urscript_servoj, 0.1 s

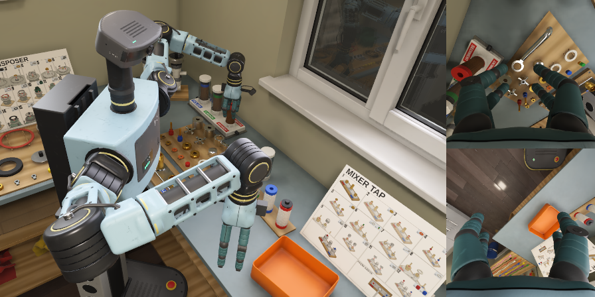R joints 147 59 -123 110 -59 98 135, 401 -266 402, 0 0 -100, 0 100 0, 112, tips 19 -66 131, 19 66 131, -19 66 131, -19 -66 131. L joints 58 117 -71 115 99 -75 83, 285 527 204, 0 0 -100, -9 -100 0, 39, tips 19 28 131, 19 -28 131, -19 -28 131, -19 28 131. Torso joints 719. Base. Camera 412 -782 1061, -9 77 -63, 98 17 8
servoj([2.5652, 1.0365, -2.1426, 1.9183, -1.0300, 1.7190, 2.3518]) # right
rq_move(0) # right
set_thumb([0.019, -0.066, 0.131]) # right
set_index([0.019, 0.066, 0.131]) # right
set_middle([-0.019, 0.066, 0.131]) # right
set_ring([-0.019, -0.066, 0.131]) # right
servoj([1.0160, 2.0467, -1.2451, 1.9994, 1.7289, -1.3056, 1.4516]) # left
rq_move(165) # left
set_thumb([0.019, 0.028, 0.131]) # left
set_index([0.019, -0.028, 0.131]) # left
set_middle([-0.019, -0.028, 0.131]) # left
set_ring([-0.019, 0.028, 0.131]) # left
set_torso([0.719])
set_base([0.000, 0.000, 0.0000])

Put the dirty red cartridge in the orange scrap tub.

servoj([2.5645, 1.0344, -2.1425, 1.9168, -1.0301, 1.7186, 2.3517]) # right
servoj([1.0164, 2.0823, -1.3040, 1.7964, 1.7804, -1.2938, 1.2011]) # left
